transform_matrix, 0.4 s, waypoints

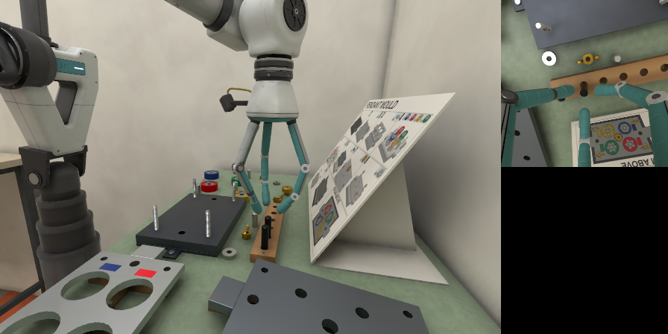R 653 -180 899, 0 0 -100, 68 73 0, 30, tips 0 -21 199, 19 11 200, -18 11 200. Base. Camera 700 -579 1066, -19 95 -24, 98 20 2
matrix: -0.733 0.680 0.001 0.653 0.680 0.733 0.002 -0.180 0.000 0.002 -1.000 0.899; gripper: 0.030; thumb: 0.000 -0.021 0.199; index: 0.019 0.011 0.200; middle: -0.018 0.011 0.200
base: 0.000 0.000 0.000

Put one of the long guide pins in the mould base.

matrix: -0.702 0.712 -0.001 0.653 0.712 0.702 0.005 -0.180 0.004 0.003 -1.000 0.874; thumb: 0.000 -0.021 0.200
